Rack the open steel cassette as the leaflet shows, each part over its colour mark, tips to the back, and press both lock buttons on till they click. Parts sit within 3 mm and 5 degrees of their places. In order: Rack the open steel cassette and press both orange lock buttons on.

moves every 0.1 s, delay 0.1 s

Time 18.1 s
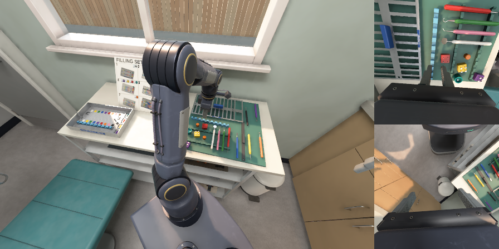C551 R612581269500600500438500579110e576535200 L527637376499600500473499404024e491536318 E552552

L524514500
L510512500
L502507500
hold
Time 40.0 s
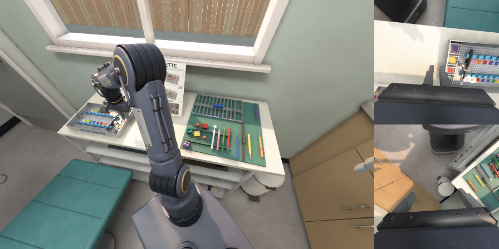C551 R612581269500600500438500579110e576535200 L423634367500600500402500520017e473539324 E552552

L561499489
L562500488
L563500488500500500500
L562499488
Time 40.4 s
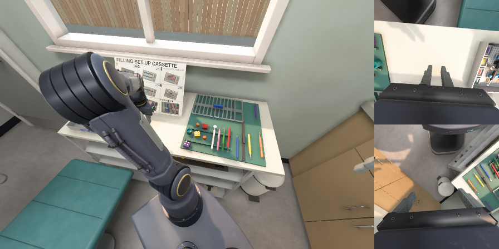C551 R612581269500600500438500579110e577535201 L451634362500600500402500521022e460534298 E552552

L562500488500501499500
L563500488
L563500488
L563500488
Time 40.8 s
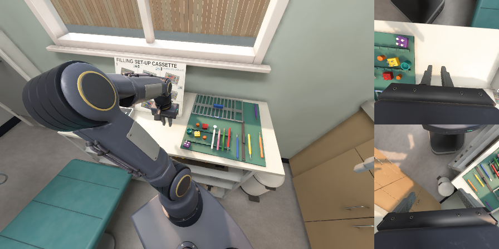C551 R612581269500600500438500579110e576535201 L478634357500600501403500522022e456535293 E552552

L563501488
L563500488
L562500489499500499500
L563500489
